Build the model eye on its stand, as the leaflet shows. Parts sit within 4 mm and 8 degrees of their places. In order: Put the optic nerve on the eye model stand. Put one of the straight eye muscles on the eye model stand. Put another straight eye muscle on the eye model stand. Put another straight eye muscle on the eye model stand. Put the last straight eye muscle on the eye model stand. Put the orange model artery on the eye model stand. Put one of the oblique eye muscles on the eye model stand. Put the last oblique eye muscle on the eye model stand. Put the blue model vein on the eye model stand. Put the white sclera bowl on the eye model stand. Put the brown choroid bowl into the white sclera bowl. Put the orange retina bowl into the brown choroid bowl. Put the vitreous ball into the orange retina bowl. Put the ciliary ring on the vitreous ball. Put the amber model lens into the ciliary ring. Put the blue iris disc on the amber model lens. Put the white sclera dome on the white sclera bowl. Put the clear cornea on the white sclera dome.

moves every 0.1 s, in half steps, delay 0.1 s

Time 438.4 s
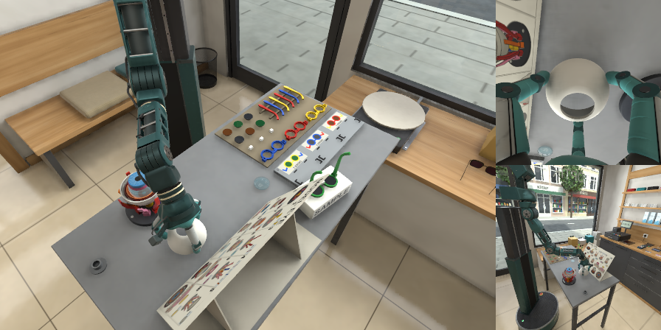C549 R461676347500600500439500579094t500444652i547527653m452528652e434614425

R500492500
hold
hold
R500486498
R498472500
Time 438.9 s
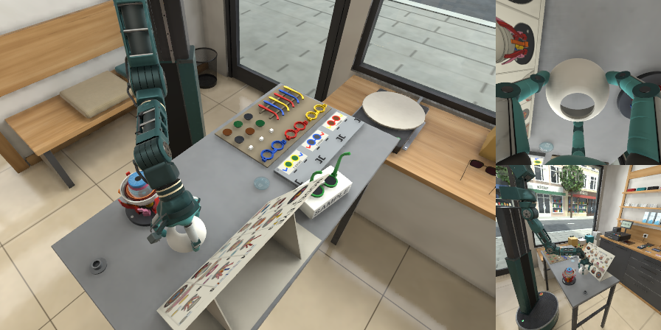C549 R461675347500600500439500579094t500444652i547527653m452528652e434614425

R485454503
R470442508500498502500
R453430510498498502500
R441428516497498503500
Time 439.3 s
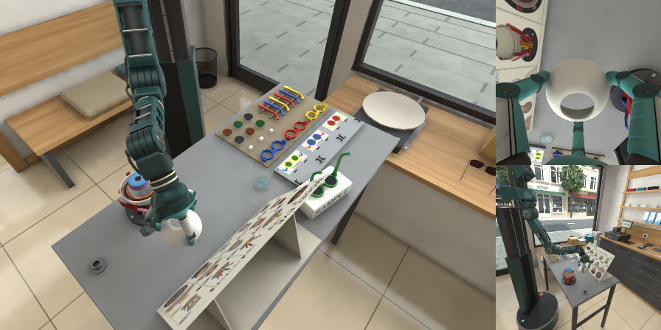C549 R457664348499600499439500579094t500444652i547527653m452528652e432615426

R433434526501496506500
R429440536505496507500
R427450545505502505500
R429460554504506501500
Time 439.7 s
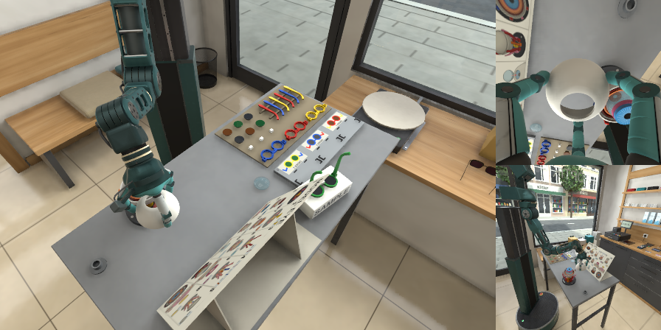C549 R442650354496600499437498578094t500444652i547527653m452528652e427617430

R440476571503508495500
R453492584500510492500
R465514576
R473532558500502498500
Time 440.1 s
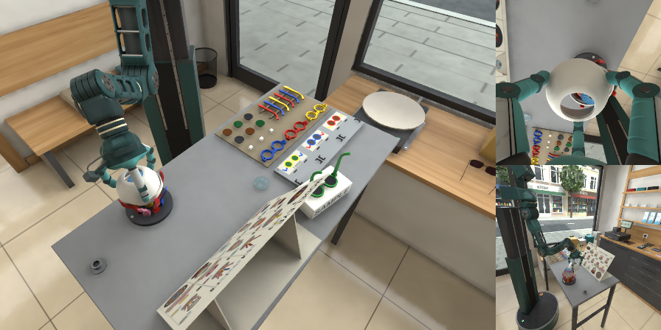C549 R430647371500600499442501582094t500444652i547527653m452528652e423621444

R485542530
R496542509502500500500i492495499m508494500
R500526500
R500510498
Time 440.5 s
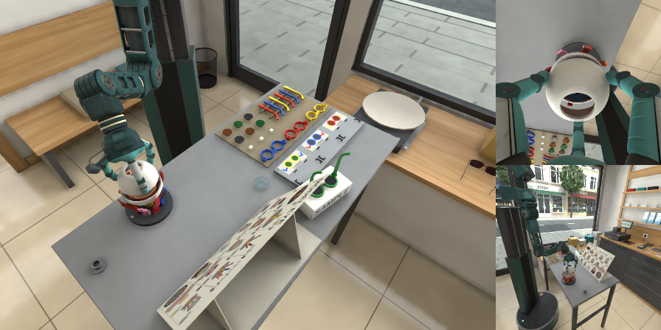C549 R428655375500600500442501582094t500444652i547527652m452528652e423623450

Rm508494500
Rm508494500
Rm508494500
R500508500m508494500
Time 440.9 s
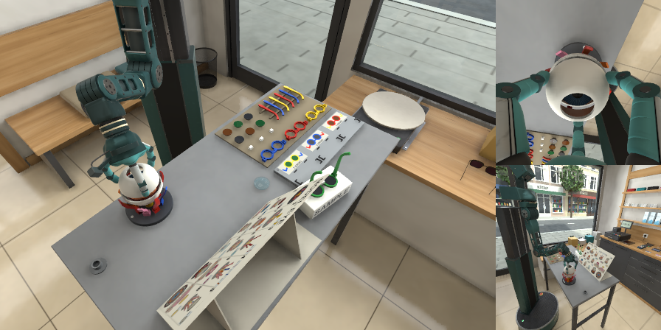C549 R428655375500600500442500582094t500444652i547527652m452528653e423623450

R500516500m508494500
R500518500m508494500
R500514500m508494500
R500512500m508494499
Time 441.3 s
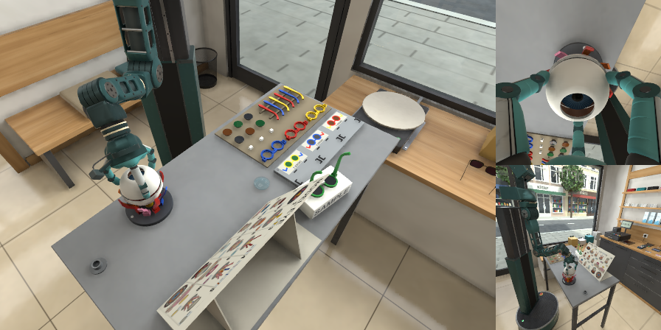C549 R428658375500600500442500582094t500444652i547527652m452528653e423623451

R500510500m508494499
R500508500m508494499
R500506500m508494500
Rm507494500
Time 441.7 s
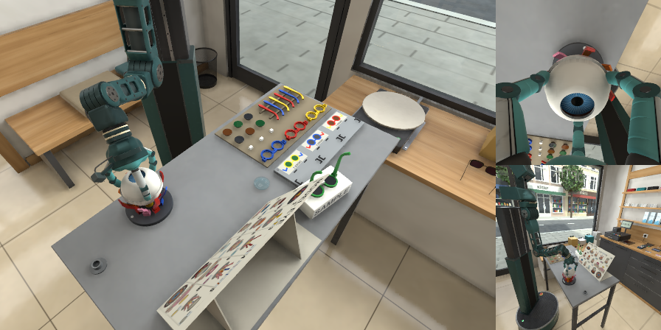C549 R428660375500600500442500582094t500444652i547527652m452528653e423623452

Ri492495500m508493500
Ri492495500m508493500
Ri492495500m508493500
Rt500504500i494496500m506495500
Rt500501500i498499500m502498500
R500500500t500499500i501500500m499500500
Rt500499500i501501500m499501500
R500498500t500498500i502501500m498501500
R500496500t500497500i502501500m498501500
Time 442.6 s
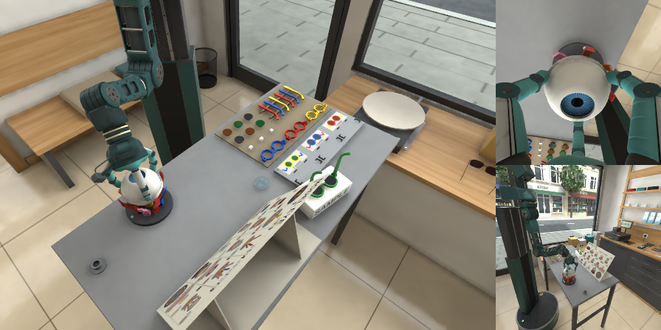C549 R428660375500600500442500582097t500442652i548528652m451529653e423623452

R500494500t500495500i506503500m496503500
R500492500
R500492500t500498500
hold
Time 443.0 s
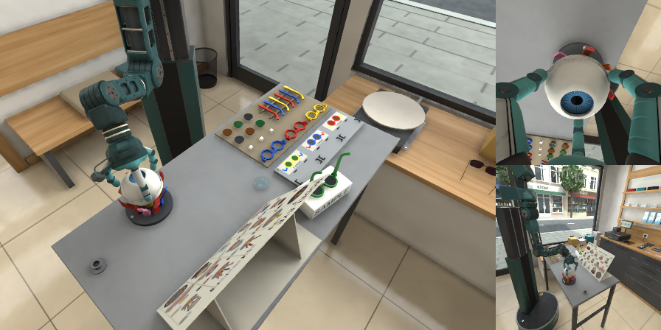C549 R428659375500600500442500582107t500438652i554531653m447531653e423623452

hold
hold
R500488500t500508500i495497500m504497500
R500472500t500514500i490494500m509495500
